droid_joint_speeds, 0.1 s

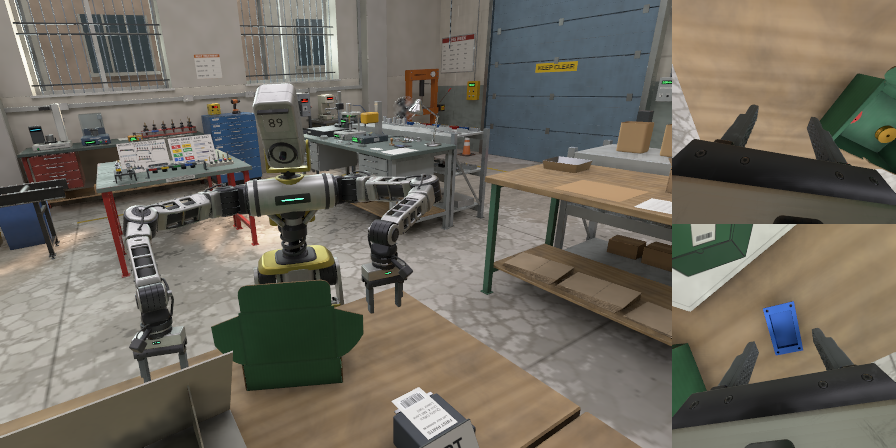R joints 97 51 -120 74 -82 60 -158, 544 -370 881, 16 0 -99, -1 -100 0, 76. L joints 100 39 -104 88 -82 82 -124, 498 196 967, 0 0 -100, 14 -99 0, 69. Torso joints 421. Base. Camera 1390 -75 1541, -93 16 -34, 19 98 -5

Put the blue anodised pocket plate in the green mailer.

[-0.24, -0.13, 0.02, -0.23, 0.02, -0.16, -0.07, 0.31, 0.00, 0.00, 0.00, 0.01, 0.00, 0.00, 0.00, 0.37, 0.000, 0.000, 0.000, 0.00]
